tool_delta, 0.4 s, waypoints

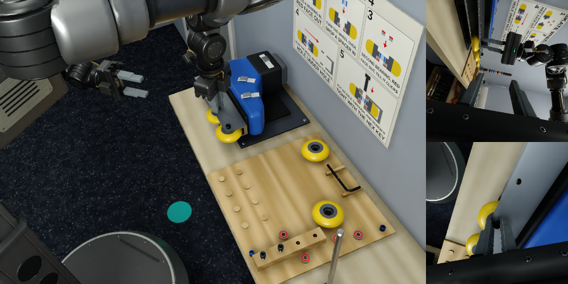R -87 776 823, 0 100 0, 52 0 86, 13. L -297 723 876, 92 0 -40, 0 -100 -1, 46. Camera 1605, -10 74 66, 99 13 0

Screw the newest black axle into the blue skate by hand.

R500500500500500537495 L500500500
